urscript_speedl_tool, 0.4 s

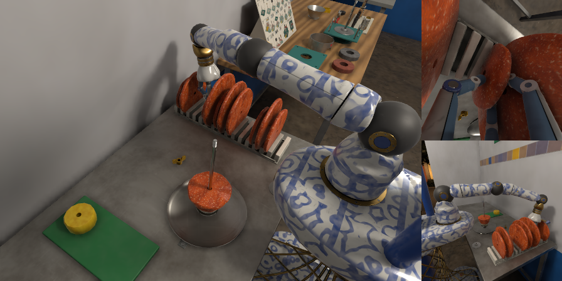R 55 657 883, 24 96 -15, 81 -28 -52, 25, tips 0 -21 147, 18 10 147, -18 10 147. Base. Camera 767, 5 71 70, 100 -7 0

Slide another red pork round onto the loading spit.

speedl(in_tool([0.000, 0.000, 0.000, 0.00, 0.00, 0.00]), a=5)
rq_move(249)
set_thumb([0.000, 0.012, -0.001])
set_index([-0.014, -0.010, 0.000])
set_middle([0.017, -0.010, 0.001])
set_base([0.000, 0.000, 0.000])
